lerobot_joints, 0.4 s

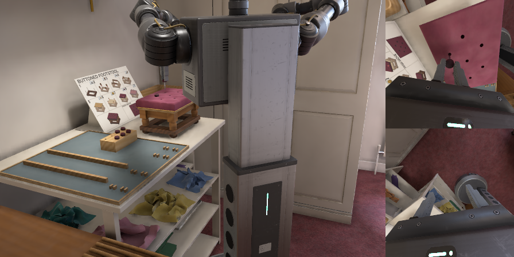R joints 125 57 -124 121 -78 14 39, 430 -399 253, 0 0 -100, -93 -36 0, 75. L joints 108 -1 -123 54 -73 34 69, 648 108 244, -1 1 -100, -97 -24 0, 20. Torso joints 775. Base. Camera -1024 529 575, 89 -30 -33, -33 -94 -3
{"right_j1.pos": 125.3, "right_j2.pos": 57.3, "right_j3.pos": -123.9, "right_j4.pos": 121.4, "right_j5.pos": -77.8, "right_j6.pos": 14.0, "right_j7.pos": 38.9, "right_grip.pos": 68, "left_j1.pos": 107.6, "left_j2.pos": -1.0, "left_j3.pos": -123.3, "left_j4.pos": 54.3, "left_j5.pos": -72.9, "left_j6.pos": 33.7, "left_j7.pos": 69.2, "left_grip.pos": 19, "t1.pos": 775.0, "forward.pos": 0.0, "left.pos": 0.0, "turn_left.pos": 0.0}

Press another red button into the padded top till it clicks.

{"right_j1.pos": 125.3, "right_j2.pos": 57.3, "right_j3.pos": -123.9, "right_j4.pos": 121.4, "right_j5.pos": -77.8, "right_j6.pos": 14.0, "right_j7.pos": 38.8, "right_grip.pos": 68, "left_j1.pos": 106.6, "left_j2.pos": -0.9, "left_j3.pos": -123.4, "left_j4.pos": 54.3, "left_j5.pos": -72.2, "left_j6.pos": 32.9, "left_j7.pos": 69.1, "left_grip.pos": 10, "t1.pos": 775.0, "forward.pos": 0.0, "left.pos": 0.0, "turn_left.pos": 0.0}
